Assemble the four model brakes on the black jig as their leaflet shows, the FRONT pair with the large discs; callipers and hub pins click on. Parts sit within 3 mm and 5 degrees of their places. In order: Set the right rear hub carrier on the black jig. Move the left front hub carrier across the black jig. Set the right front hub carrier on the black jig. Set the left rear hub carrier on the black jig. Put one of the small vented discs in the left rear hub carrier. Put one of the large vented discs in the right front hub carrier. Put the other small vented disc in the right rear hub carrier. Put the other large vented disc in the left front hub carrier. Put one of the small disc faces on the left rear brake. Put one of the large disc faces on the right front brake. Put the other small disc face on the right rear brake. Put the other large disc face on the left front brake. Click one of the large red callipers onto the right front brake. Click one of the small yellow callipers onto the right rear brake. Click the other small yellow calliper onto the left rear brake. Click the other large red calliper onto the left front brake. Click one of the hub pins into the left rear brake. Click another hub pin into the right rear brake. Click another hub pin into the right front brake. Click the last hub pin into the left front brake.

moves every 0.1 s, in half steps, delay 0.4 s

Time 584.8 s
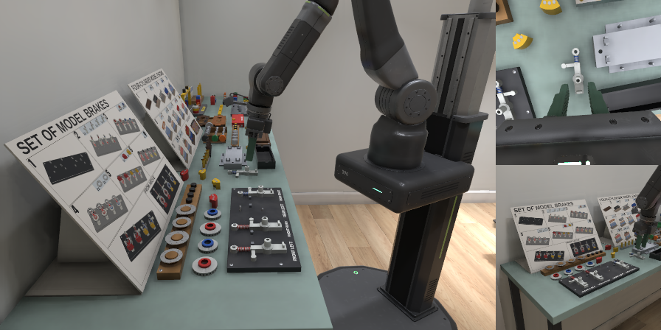C523 R502586475483598501507500600030e555447464

R493542500
R495538501
R496532500
R497526501
R500514500
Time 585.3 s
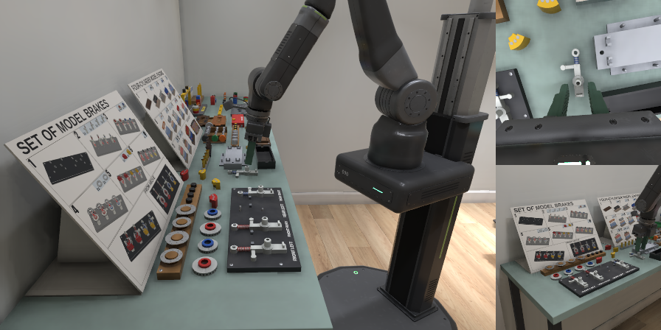C523 R501591475483598501507500600030e550450463

hold
hold
hold
hold
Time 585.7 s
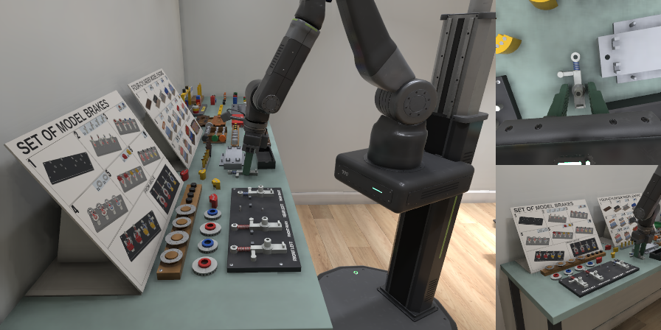C523 R500598475483598501507500600030e543455462

R503500499500500500470
hold
hold
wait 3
R503484499
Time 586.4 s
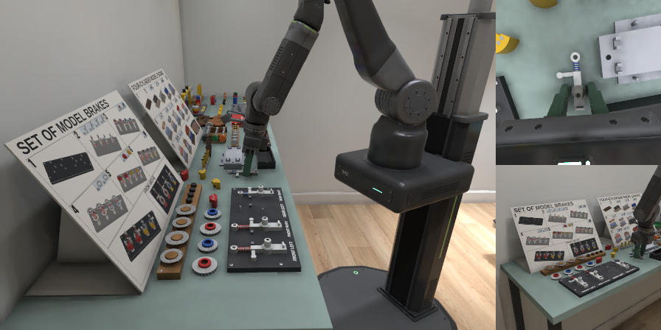C523 R500599475483598501507500600029e542456462

R507458500
R513432498
R518414494
R520414475
R519430446500498500500
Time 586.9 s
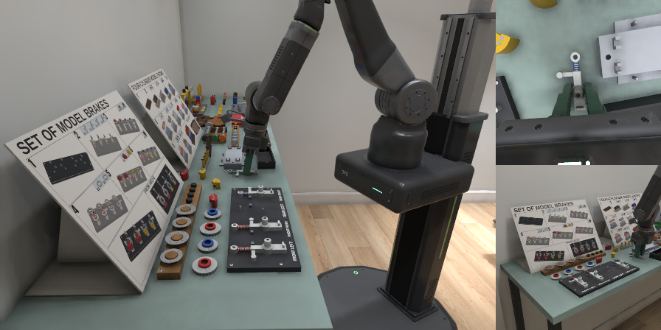C523 R500598475483598501507500600021e544455462

R518456420500496500500
R517482403500496500500
R515496394498496499500
R514500392498494499500
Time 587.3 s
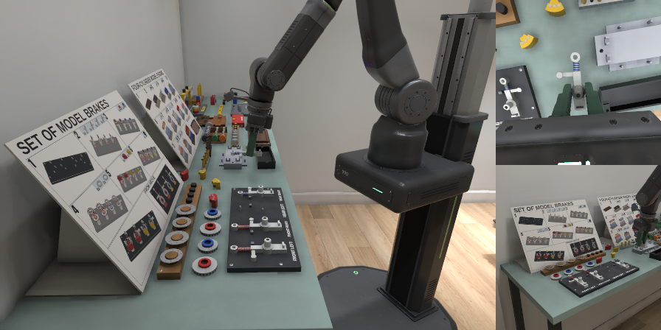C523 R503581473482598501507500600021e561444463

R514500392
R514500392497496501500
R514506396498494499500
R512518402
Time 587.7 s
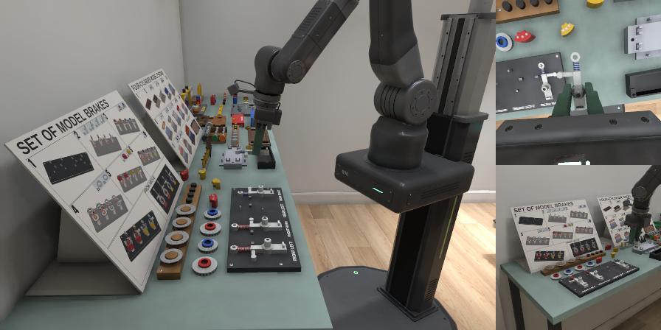C523 R507575452482598501504499600021e570441455

R504534420497496501500
R497554451
R492562479
R491556495500500500500
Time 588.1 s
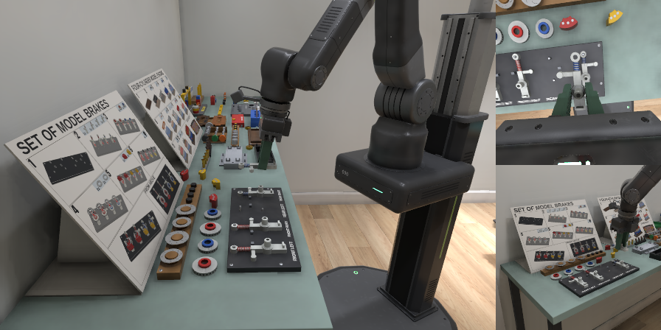C523 R510575429483598501500499600021e571443445

R495536501
R499514502
hold
hold
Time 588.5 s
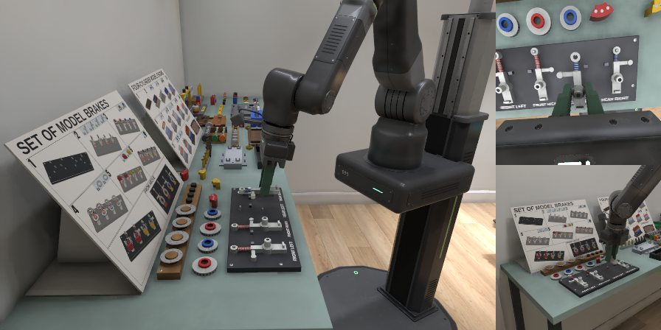C523 R510586416483598500499500600021e564449434

hold
R502506501
R502514501
R502516501
